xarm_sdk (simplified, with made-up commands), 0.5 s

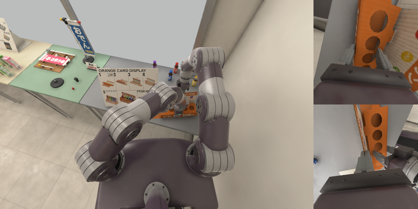R 497 -198 151, -17 -1 -99, -99 -4 17, 1. L 410 -155 61, 24 1 -97, 97 5 24, 62. Base. Camera 7 -4 865, 50 -2 -87, -4 -100 0
right.set_servo_cartesian([496.7, -198.1, 151.0, 170.4, -0.2, -87.4])
right.set_gripper_position(8)
left.set_servo_cartesian([409.8, -155.0, 61.1, 165.8, 0.1, 93.1])
left.set_gripper_position(561)
base.move(0.0, 0.0, 0.0)

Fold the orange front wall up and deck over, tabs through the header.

right.set_servo_cartesian([474.5, -199.9, 145.5, 177.1, 0.1, -87.2])
right.set_gripper_position(0)
left.set_servo_cartesian([410.8, -155.2, 60.4, 165.8, 0.1, 93.1])
left.set_gripper_position(558)
base.move(-0.1, 0.0, 0.0)
